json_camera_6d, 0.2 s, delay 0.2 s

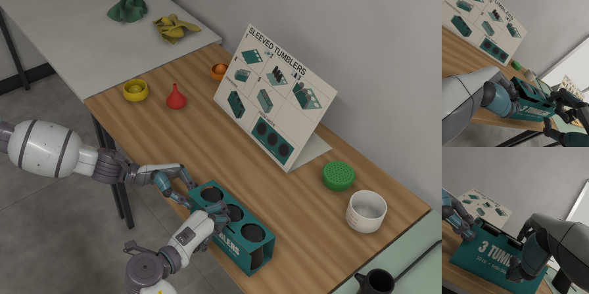R -5 207 1199, 53 14 84, 53 -82 -20, 28, tips 24 25 133, 24 92 135, 9 55 93. L -84 151 1283, 64 73 -25, -73 46 -52, 0, tips 22 -50 153, 31 -64 154, 4 -66 154. Base. Camera 1125, 0 -68 -73
{"right": {"position": [-0.005, 0.207, 1.199], "rotation": [-0.662, -0.553, 0.506, 0.532, -0.822, -0.202], "gripper": 0.028, "thumb": [0.024, 0.025, 0.133], "index": [0.024, 0.092, 0.135], "middle": [0.009, 0.055, 0.093]}, "left": {"position": [-0.084, 0.151, 1.283], "rotation": [0.262, -0.509, -0.820, -0.726, 0.455, -0.515], "gripper": 0.000, "thumb": [0.022, -0.050, 0.153], "index": [0.031, -0.064, 0.154], "middle": [0.004, -0.066, 0.154]}, "base": [0.000, 0.000, 0.000]}

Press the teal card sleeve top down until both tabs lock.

{"right": {"position": [-0.008, 0.215, 1.203], "rotation": [-0.662, -0.554, 0.506, 0.534, -0.822, -0.201], "gripper": 0.028, "thumb": [0.024, 0.024, 0.133], "index": [0.024, 0.091, 0.135], "middle": [0.009, 0.055, 0.093]}, "left": {"position": [-0.084, 0.155, 1.287], "rotation": [0.270, -0.509, -0.817, -0.725, 0.451, -0.521], "gripper": 0.000, "thumb": [0.022, -0.082, 0.138], "index": [0.029, -0.046, 0.145], "middle": [0.007, -0.050, 0.145]}, "base": [0.000, 0.000, 0.000]}
